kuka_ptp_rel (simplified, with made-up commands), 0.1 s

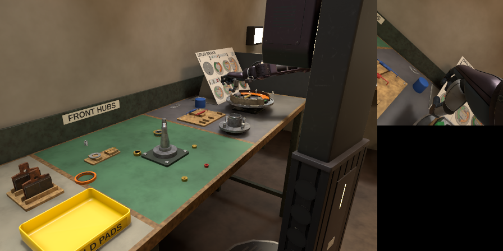R joints 16 59 -52 120 -20 -40 78, 478 -182 118, 51 10 -85, 83 18 52, 18, tips 14 18 91, 14 61 92, 5 36 63, -8 34 55, -18 33 50. Torso joints 789. Base. Camera -380 765 412, 72 -59 -36, -64 -77 0

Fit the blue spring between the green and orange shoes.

PTP_REL {A1 1.22, A2 -4.55, A3 -0.95, A4 -2.62, A5 0.48, A6 -0.64, A7 -1.32}
GRIP(16.9)
SET_thumb({thumb_x 0.4, thumb_y 1.1, thumb_z -0.3})
SET_index({index_x 0.8, index_y -3.5, index_z 0.3})
